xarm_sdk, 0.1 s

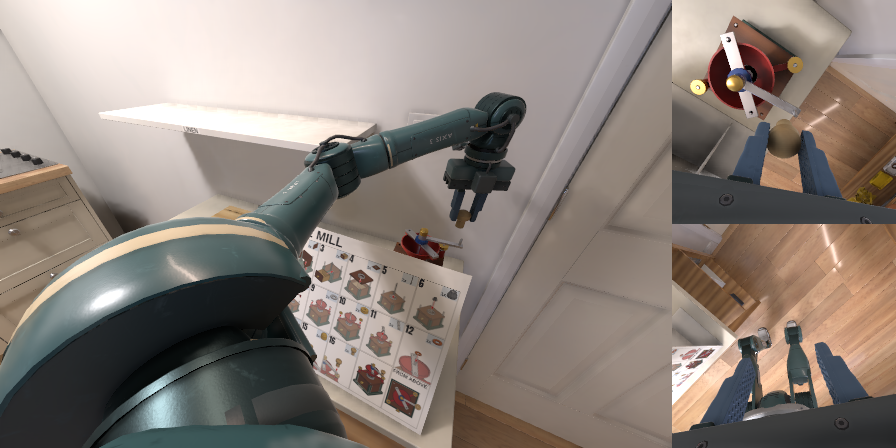R 392 -143 418, 0 0 -100, 0 -100 0, 60. L 563 307 269, 2 1 -100, 78 -63 1, 29. Base. Head 57 34. Camera 78 74 558, 45 69 -56, 84 -54 0
right.set_servo_cartesian([391.6, -143.1, 418.0, -179.8, -0.1, -0.1])
right.set_gripper_position(467)
left.set_servo_cartesian([563.5, 306.9, 268.8, 179.3, -1.2, 51.2])
left.set_gripper_position(225)
base.move(0.0, 0.0, 0.0)
head.move(57.2, 34.3)

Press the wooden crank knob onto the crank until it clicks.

right.set_servo_cartesian([391.3, -142.8, 418.2, -179.8, 0.0, -0.1])
left.set_servo_cartesian([576.7, 298.4, 262.4, 180.1, 0.1, 52.1])
left.set_gripper_position(0)
base.move(-0.1, 0.1, 0.0)
